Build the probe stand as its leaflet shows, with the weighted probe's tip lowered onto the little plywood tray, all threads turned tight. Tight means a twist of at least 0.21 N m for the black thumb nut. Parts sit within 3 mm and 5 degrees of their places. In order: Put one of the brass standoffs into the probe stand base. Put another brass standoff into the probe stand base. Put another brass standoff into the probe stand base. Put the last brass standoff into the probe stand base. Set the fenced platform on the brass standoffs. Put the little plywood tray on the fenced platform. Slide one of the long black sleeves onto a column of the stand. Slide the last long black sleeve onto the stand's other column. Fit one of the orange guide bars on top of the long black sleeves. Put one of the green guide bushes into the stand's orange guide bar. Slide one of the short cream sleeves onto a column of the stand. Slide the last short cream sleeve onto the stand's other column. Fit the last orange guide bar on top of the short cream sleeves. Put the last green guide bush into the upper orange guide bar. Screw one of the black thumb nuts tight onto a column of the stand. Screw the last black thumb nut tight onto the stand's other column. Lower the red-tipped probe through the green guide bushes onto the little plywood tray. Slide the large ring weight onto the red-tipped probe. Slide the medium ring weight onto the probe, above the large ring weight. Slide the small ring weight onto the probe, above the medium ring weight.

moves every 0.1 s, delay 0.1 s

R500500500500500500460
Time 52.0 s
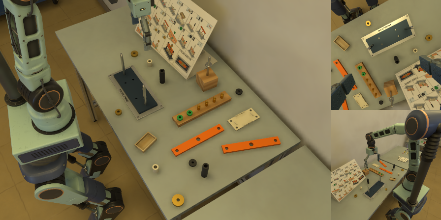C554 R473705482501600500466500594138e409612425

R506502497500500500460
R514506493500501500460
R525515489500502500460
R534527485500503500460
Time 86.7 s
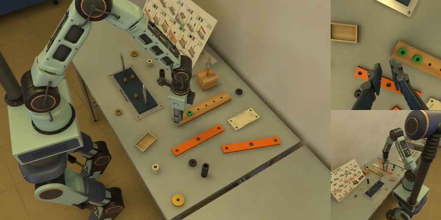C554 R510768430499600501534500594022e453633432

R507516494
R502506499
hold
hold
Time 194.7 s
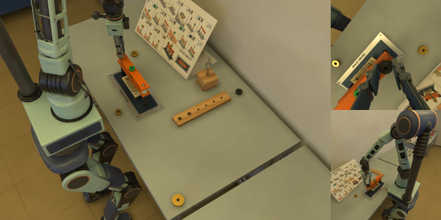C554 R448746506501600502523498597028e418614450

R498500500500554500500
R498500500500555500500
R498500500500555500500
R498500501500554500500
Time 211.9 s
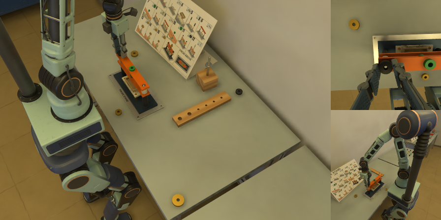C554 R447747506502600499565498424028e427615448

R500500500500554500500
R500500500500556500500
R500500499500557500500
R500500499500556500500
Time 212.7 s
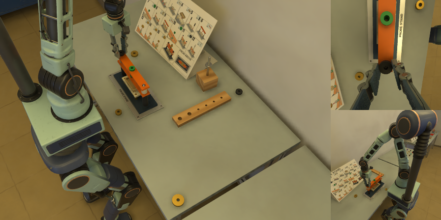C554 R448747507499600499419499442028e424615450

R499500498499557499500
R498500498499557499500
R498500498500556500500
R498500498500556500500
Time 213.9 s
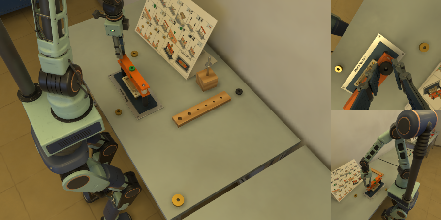C554 R447747507501600501532499595029e418615451

R500500499500536500500
R500500499500529500500
R500500499500517500500
hold
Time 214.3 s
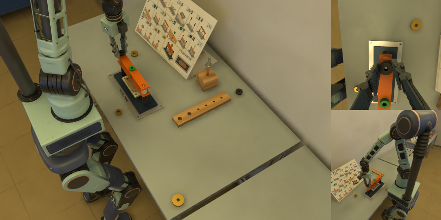C554 R447747507502600502571498570028e417615451

hold
R499500499500508500500
R499500499500517500500
R499500499499520500500
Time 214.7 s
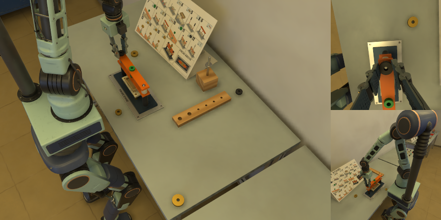C554 R447747507502600502578498563028e417615451

R500500499499520500500
R500500498500513500500
hold
R499500499500502500500
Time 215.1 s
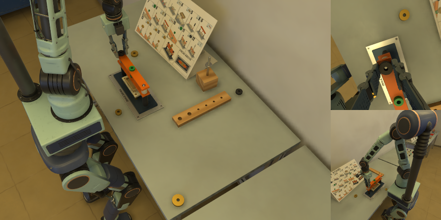C554 R447747506502600501589498545028e417615452

hold
R499500499500501500510
hold
hold
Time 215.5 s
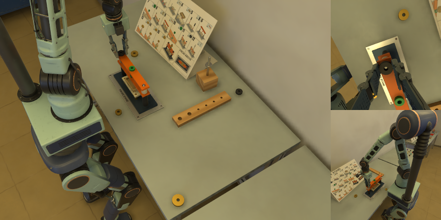C554 R447747506502600501590498544035e417615452

hold
R501498501
R501489500
R502481499500500500505
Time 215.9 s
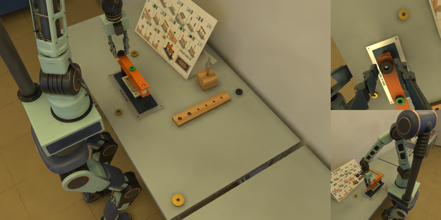C554 R447746506502600501590498544039e416614450

R511482494500497500500
R522489487500493500500
R537496479500488500500
R547500474499483501500
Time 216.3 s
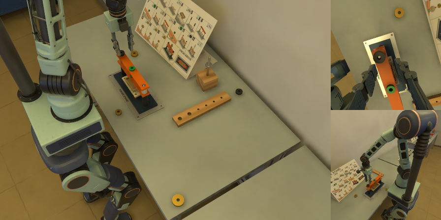C554 R454740502502600501586498551044e417613445

R553503473499479501500
R555505474500475500500
R557505475500472499500e520507516
R557505478500470499500
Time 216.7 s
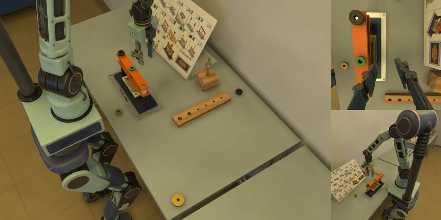C554 R481742489500600501560499580044e426615450

R557505481500468500500
R559506482499467500500
R561506485500467499500
R560506488500467499500
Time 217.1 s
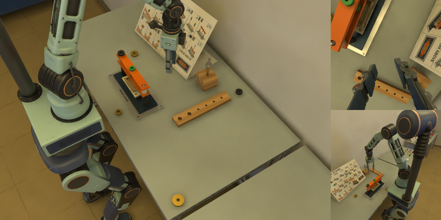C554 R504744482499600501522500598044e437620455

R560505490500468499500
R560506493500469499500
R560507495500470499500
R559510497500473499500
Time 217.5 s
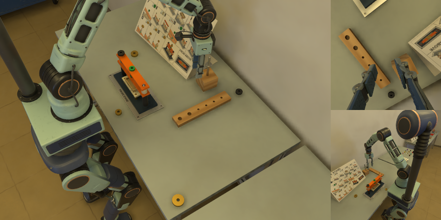C554 R533747478499600500469500595044e461633458

R556520499501477499500
R553529501501480498500
R552534503501483498500
R550534505500487498500
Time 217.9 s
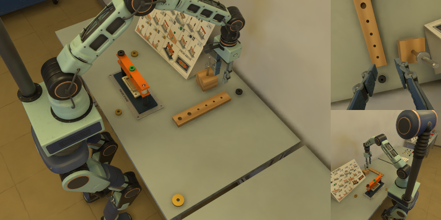C554 R557757478499600500441499581044e481652458

R547533505500493499500
R542531506
R528527505
R513524504
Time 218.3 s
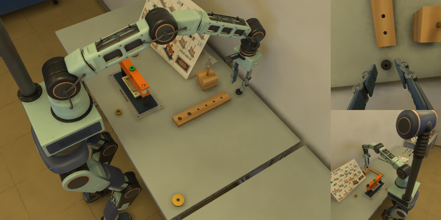C554 R574771480498600500436499577044e494680457

R504513503
hold
R501500501
hold
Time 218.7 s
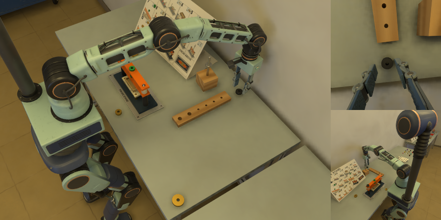C554 R576774481500600500437500577044e494683457

hold
R500508502
R500515503
R500519503
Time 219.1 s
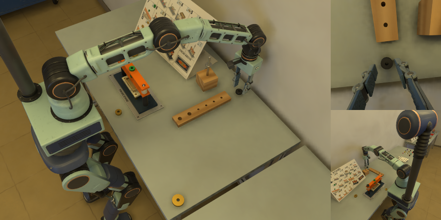C554 R576777481500600500437500577044e494683457

R501515502
R501509500
R501503500
hold
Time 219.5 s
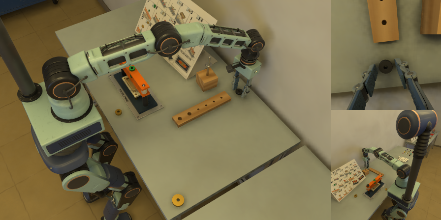C554 R576782482500600500437500577044e495688458

R499500500500499499476
hold
R500499500500500500500
hold
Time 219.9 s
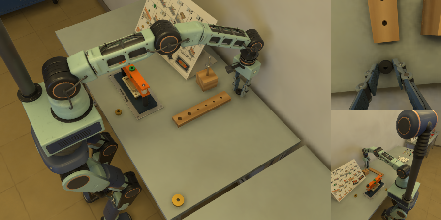C554 R576782482501600500436500577030e495687458

hold
hold
hold
hold
R496490499500499500500
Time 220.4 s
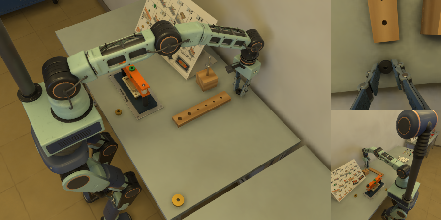C554 R576782482500600500436500577029e495687458

R490479499500496500500
R477471497500490500500
R463470495500485501500
R454469494500478501500
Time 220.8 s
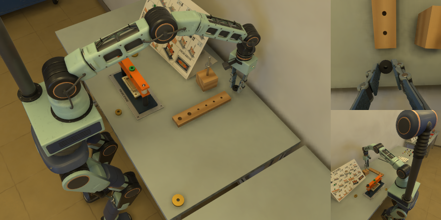C554 R566771480501600501426500567029e488666458

R448470492499472501500
R445473492499467501500
R446477492500464502500
R446479492500462502500
